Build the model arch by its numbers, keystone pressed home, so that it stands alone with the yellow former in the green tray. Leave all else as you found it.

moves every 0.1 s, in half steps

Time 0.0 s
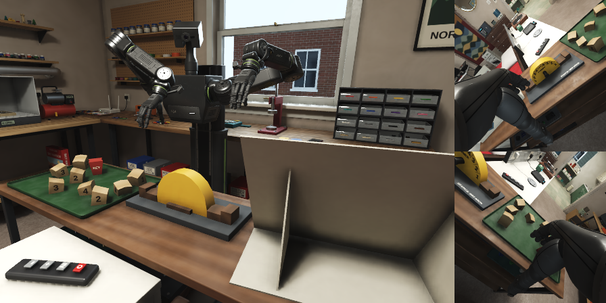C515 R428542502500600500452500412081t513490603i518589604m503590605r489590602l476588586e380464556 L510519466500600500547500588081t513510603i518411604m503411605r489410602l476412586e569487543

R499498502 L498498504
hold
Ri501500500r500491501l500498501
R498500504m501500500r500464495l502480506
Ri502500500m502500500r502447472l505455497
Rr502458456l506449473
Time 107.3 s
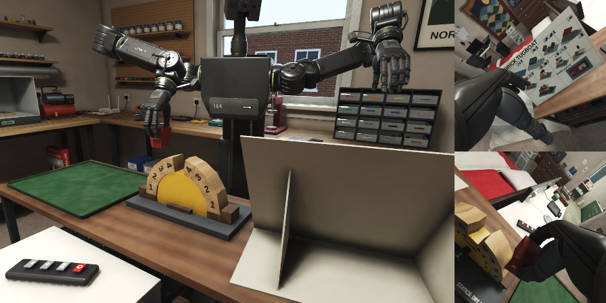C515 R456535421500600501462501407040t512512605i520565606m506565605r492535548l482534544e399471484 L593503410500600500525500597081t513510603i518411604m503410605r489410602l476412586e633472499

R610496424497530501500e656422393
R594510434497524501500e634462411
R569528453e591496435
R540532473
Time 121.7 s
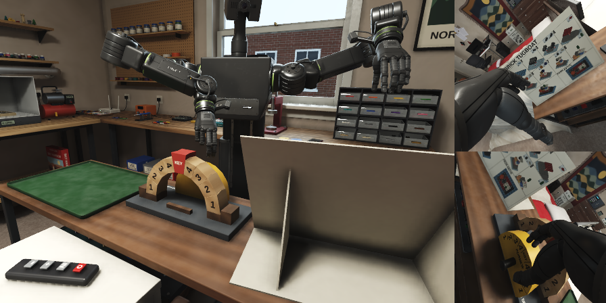C515 R487551436498600500512500401054t512506604i520573606m505573606r492534556l482533549e414478465 L593503410500600500525500597081t513510603i518411604m503411605r489410602l476412586e633472499

R488492483500548496500e552440489
R488496483498550499500e562436487
R488500483500550500500e568438488
R487504485500550500500e574442489
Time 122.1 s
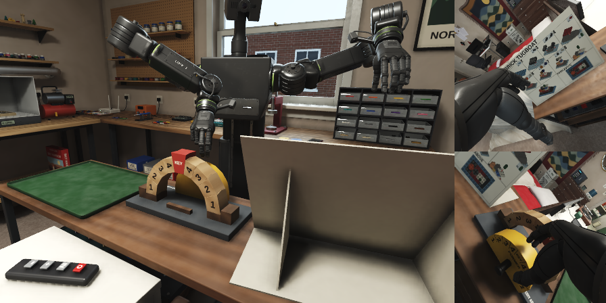C515 R485551433500600500484500401054t512506604i520573606m505573606r492534556l482533549e423468463 L594503410500600500525500597081t513510603i518411604m503411605r489410602l476412586e633472499

R487506485500550500500e571452490
R488508483499550502500e560476487
R486516478499542502500e541500484
R483522476499532502500
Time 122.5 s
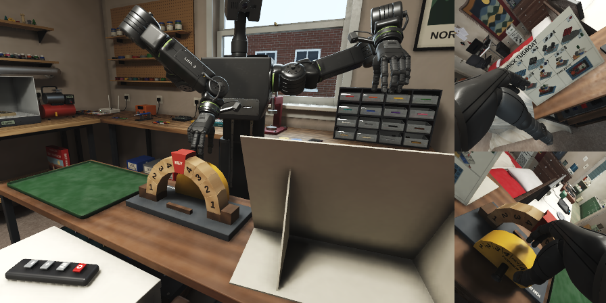C515 R483552429500600500458500409054t512506604i520573606m505573606r492534556l482533549e433463461 L594503410500600500525500597081t513510603i518411604m503411605r489410602l476412586e633472499

R485518481500520500500
hold
R496504498
hold
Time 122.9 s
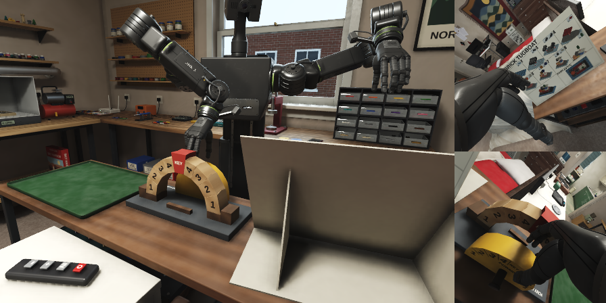C515 R481555427500600500450500413054t512506604i520573606m505573606r492534556l482533549e434465460 L593503410500600500525500597081t513510603i518411604m503410605r489410602l476412586e633472499

R499500502
hold
R497508501
R498526499498496499500
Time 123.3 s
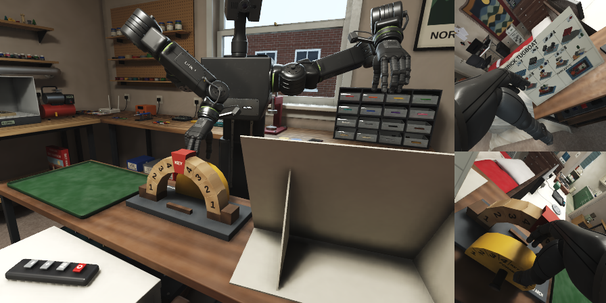C515 R481555427500600500450500413054t512506604i520573606m505573606r492534556l482533549e434465460 L594503410500600500525500597081t513510603i518411604m503410605r489410602l476412586e633472499

R499538497
R500540500
R500532500
hold
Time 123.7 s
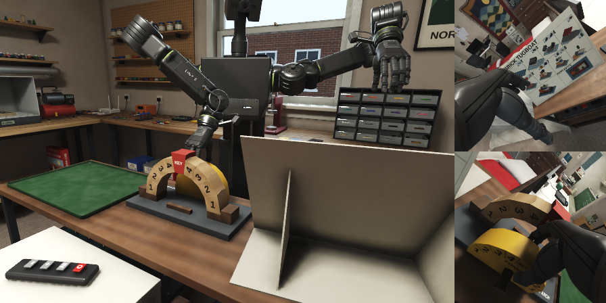C515 R482562426500600500451500413054t512506604i520573606m505573606r492534556l482533549e435470457 L593503410500600500525500597081t513510603i518411604m503411605r489410602l476412586e633472499

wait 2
R498500504
hold
Rt500504501i500498500m500497500l501499501
Rt500506501i500496500m500495500
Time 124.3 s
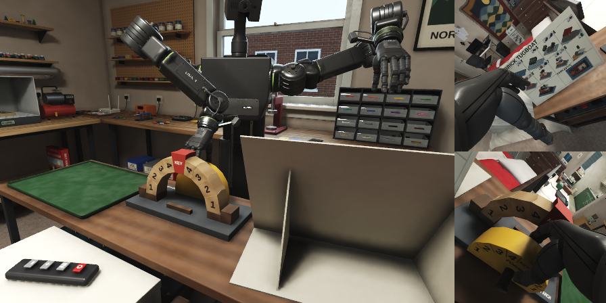C515 R482562426500600500451500413053t512506604i520572606m505572606r492534556l482533550e435471457 L593503410500600500525500597081t513510603i518411604m503411605r489410602l476412586e633472499

Rt500505500i500496500m500495500
Ri500495500m500494500
Rt500503500i500495500m500494500
Rt500504500i500495500m500494500
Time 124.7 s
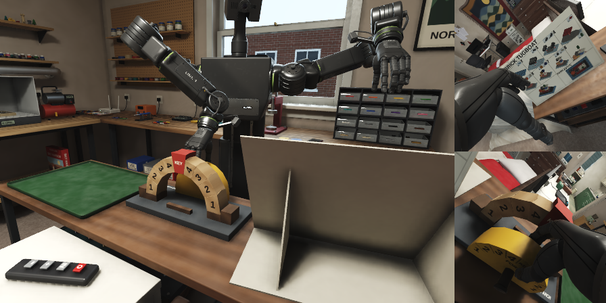C515 R482562426500600500451500413041t513512605i520566606m505565606r492534556l482532550e435471457 L593503410500600500525500597081t513510603i518411604m503411605r489410602l476412586e633472499

Rt500504500i500495500m500494500
Rt500499500i500494500m500499500
Ri500497500m500500499
Rt501509498i500497499m500495498r500500499l500500499
